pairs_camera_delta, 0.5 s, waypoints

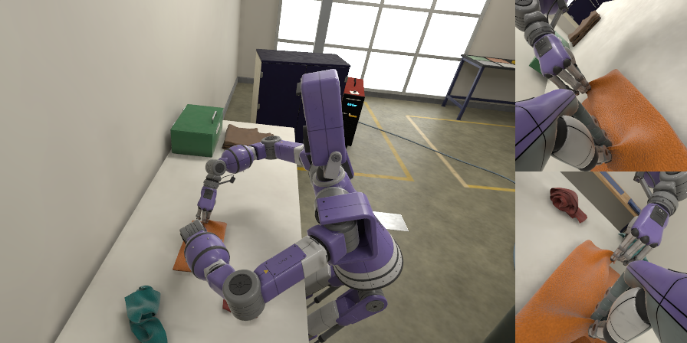R -216 201 1351, -25 82 51, -8 50 -86, 0, tips 16 37 125, 20 51 126, 8 51 126, -12 47 122. L -227 291 1207, -25 79 56, -6 57 -82, 0, tips 15 -41 124, 21 -54 127, 5 -42 123, -13 -47 122. Base. Camera 991, 9 -83 -54

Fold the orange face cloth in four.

R: position x=-34 y=+2 z=+6 rotation rx=-0.4 ry=+1.0 rz=-0.9 thumb thumb_x=+3 thumb_y=+38 thumb_z=-20 index index_x=-1 index_y=-22 index_z=-11 middle middle_x=-4 middle_y=-13 middle_z=-7 ring ring_x=+0 ring_y=+0 ring_z=+0 | L: position x=-38 y=+2 z=+7 rotation rx=-0.8 ry=+2.9 rz=+0.4 grip=+1 thumb thumb_x=+5 thumb_y=-35 thumb_z=-19 index index_x=-2 index_y=+25 index_z=-12 middle middle_x=+0 middle_y=+5 middle_z=-3 ring ring_x=+0 ring_y=+0 ring_z=+0 | base forward=+0 left=+0 turn_left=+0.0
